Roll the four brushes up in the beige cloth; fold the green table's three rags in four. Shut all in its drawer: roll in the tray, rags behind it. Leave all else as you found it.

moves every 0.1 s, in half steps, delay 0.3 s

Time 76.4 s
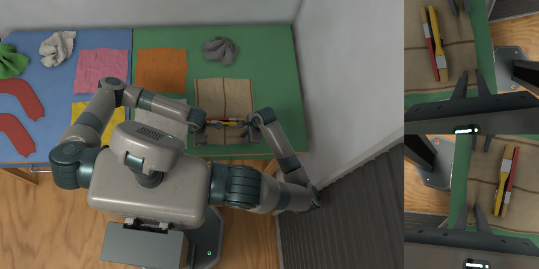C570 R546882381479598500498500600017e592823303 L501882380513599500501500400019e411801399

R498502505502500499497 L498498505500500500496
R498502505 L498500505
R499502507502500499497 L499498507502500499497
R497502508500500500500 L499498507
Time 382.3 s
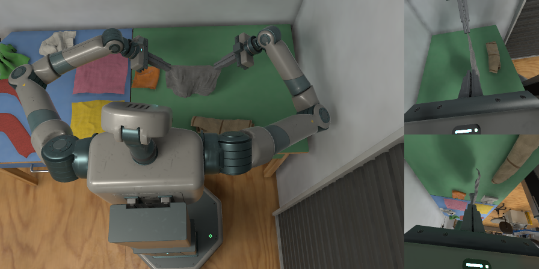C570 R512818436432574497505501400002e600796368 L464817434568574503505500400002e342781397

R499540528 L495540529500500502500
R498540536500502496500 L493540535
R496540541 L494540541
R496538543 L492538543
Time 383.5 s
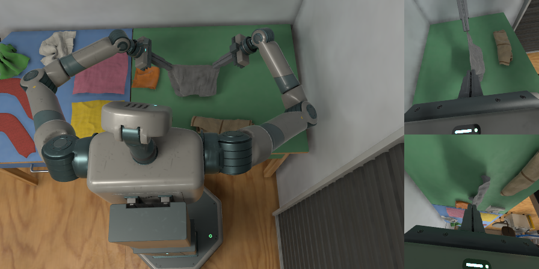C570 R511838451434575497505500400002e588803377 L463838449565576502504500400002e350788399

R497532551 L493532551
R497532553 L493530553
R495530553502500498500 L491530555502498502500
R495530555 L492530557
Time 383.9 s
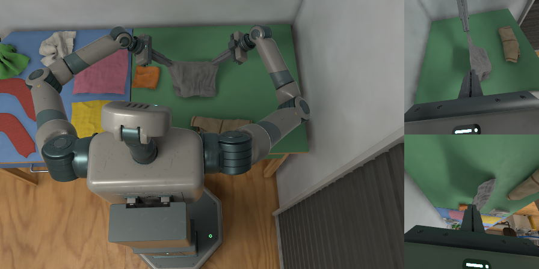C570 R510844460434575497505500400002e582804383 L462844458565576502504499400002e354789401

R494528557 L492530557
R496528559 L492528559
R496526557 L492526557
R496518539 L494516541
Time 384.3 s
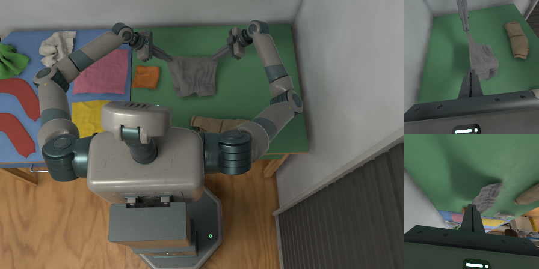C570 R510850470435576497505500400002e575803390 L462850468564576503505500400002e361791403

R498508520 L496506522
hold
hold
hold
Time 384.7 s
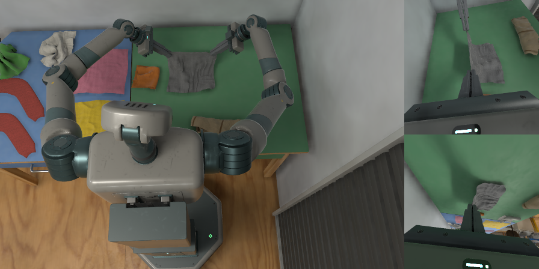C570 R509854478435576497505500400002e569802396 L461854476564576503505500400002e367791405

hold
R501502490510500499500 L497502488508500501500
R500506482518500498500 L498504476518500502500e466506483
R499508474526502499500 L497506466526500501500e451510473
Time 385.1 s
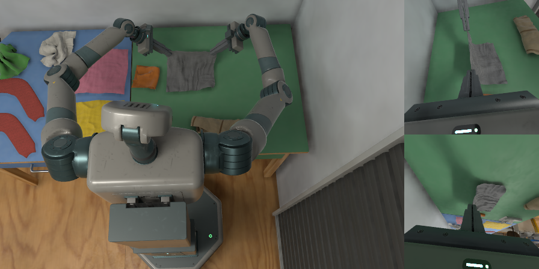C570 R509854478435576497505500400002e568802396 L461854476564577503505500400002e367791405

R499508470528502501500 L496504462528500501500
R499510470528500501500 L496508462528500501500
R499512472526500501500 L496512464526500501500
R499514474526500499500 L497514466526500501500
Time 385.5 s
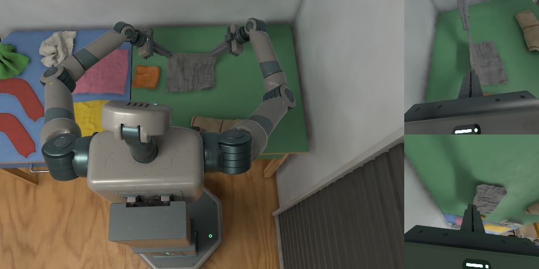C570 R509855476436577505505510401002e574806388 L461855473563577511505510401002e360792402

R499516474526500499500 L497512466526500501500
R499518472524500500500 L498514464524500502500
R499518472524500500500 L498514464524500502500
R499518474522502500500 L499516466522500502500
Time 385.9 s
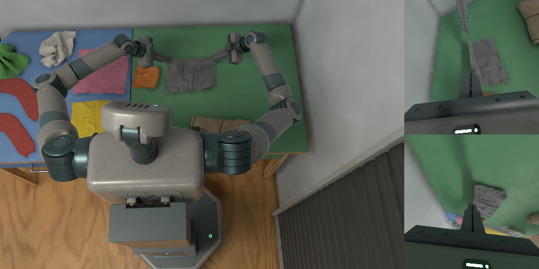C570 R509858472436575517504525403002e579811378 L461857468562575523505525403002e354796396

R500518476522502500500 L499516468522500502500
R500520476520502500500 L497518468520500502500
R499520474520500500500 L497520468520500500500
R499522474520500500500 L497522468518500500500
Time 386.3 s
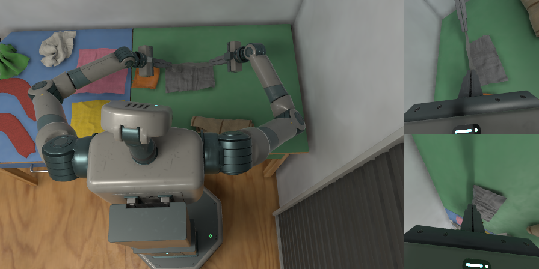C570 R509861467436572526504538408002e582815369 L461860462561572533505538408002e350801390

R500522476520500500500 L497524468518500500500
R500524476518502500500 L497526470518500502500
R500526476518502500500 L497528470516500502500
R500528476516502500500 L497530472516498502500
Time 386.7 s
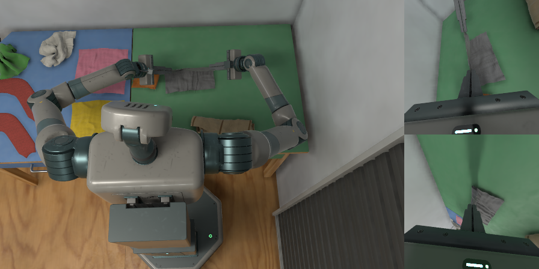C570 R508865464436568534504548412002e584818360 L461864458561568540504548412002e348807384

R500530476516500498500 L497532472516498500500
R500532478514500499500 L497534470516498500500
R500532478514500499500 L497534472514500501500
R500534478514502499500 L497536472512500503500
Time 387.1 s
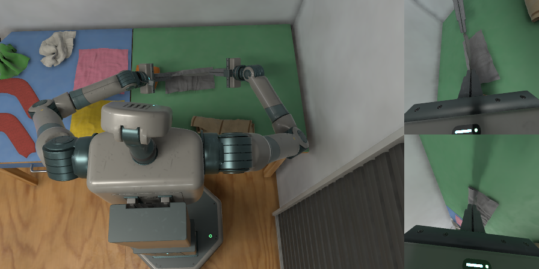C570 R508869460436564541503556417002e585821353 L461869453560565546504556417002e348814376

R500532480512502499500 L497536474512500501500
R500524484 L496526480508498501500
hold
hold
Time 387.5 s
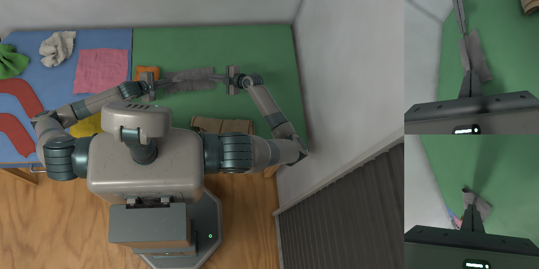C570 R508876456436561547504563422002e584824347 L461875448560561552503563422002e349820369

hold
hold
R500498500502500500510 L498498498500500500510
R500496500502500500509 L498498498500500500509
